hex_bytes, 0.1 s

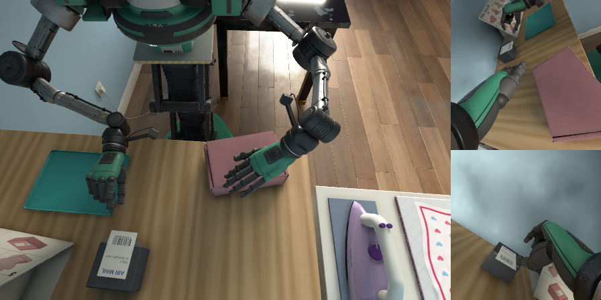R -293 588 160, 2 65 -76, 2 -76 -65, 21, tips 15 22 125, 15 72 125, 6 43 74, -10 40 66, -21 39 60. L 87 591 252, 3 100 3, 94 -4 34, 28, tips 55 -104 74, 26 -141 100, 4 -153 102, -18 -144 98, -40 -122 85. Base. Camera 1551, -2 88 47, 100 2 0

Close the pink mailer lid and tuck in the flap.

800800800800800800C8F800800800800800800800800800800800800800800800800800800800800800B2880080080080080080080080080080080080080080080081E7D97F9
